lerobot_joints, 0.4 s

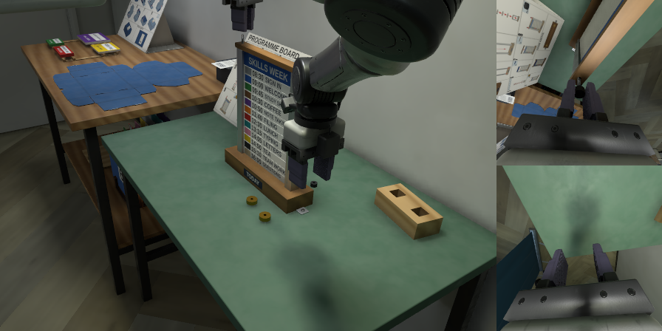R joints 67 62 -111 118 58 -60 -24, 354 -311 940, 0 0 -100, 100 0 0, 44. L joints 81 35 -95 108 80 -83 7, 476 118 1106, 0 0 -100, -93 -38 0, 17. Torso joints 521. Camera -94 -813 1337, 46 73 -50, 85 -53 1
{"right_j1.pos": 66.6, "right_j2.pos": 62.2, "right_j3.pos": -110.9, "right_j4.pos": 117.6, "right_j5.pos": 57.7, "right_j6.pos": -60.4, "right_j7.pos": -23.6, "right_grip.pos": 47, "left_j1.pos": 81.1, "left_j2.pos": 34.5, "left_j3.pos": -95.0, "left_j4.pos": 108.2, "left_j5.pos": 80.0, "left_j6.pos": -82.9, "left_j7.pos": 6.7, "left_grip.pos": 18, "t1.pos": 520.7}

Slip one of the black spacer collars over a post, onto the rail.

{"right_j1.pos": 66.6, "right_j2.pos": 62.2, "right_j3.pos": -110.8, "right_j4.pos": 117.6, "right_j5.pos": 57.7, "right_j6.pos": -60.4, "right_j7.pos": -23.6, "right_grip.pos": 47, "left_j1.pos": 79.8, "left_j2.pos": 34.5, "left_j3.pos": -95.5, "left_j4.pos": 107.8, "left_j5.pos": 78.3, "left_j6.pos": -81.6, "left_j7.pos": 6.6, "left_grip.pos": 0, "t1.pos": 520.7}
